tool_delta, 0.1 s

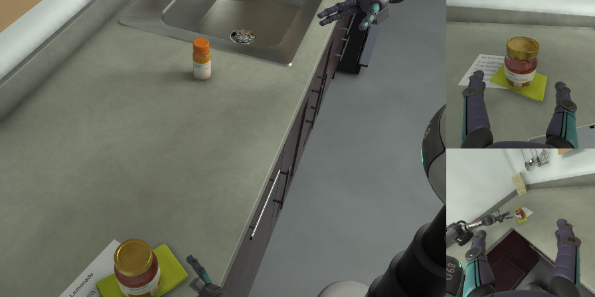R 210 428 662, -79 19 -58, -49 36 79, 83, tips 0 -50 96, 8 49 97, -8 49 97. L -74 631 271, -77 36 52, 56 0 83, 83, tips 0 50 96, 8 -50 97, -8 -49 97. Camera 718, 0 76 65, 100 0 0

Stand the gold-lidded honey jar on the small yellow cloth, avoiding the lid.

R500500500 L527500481t500499500i500500500m500500500
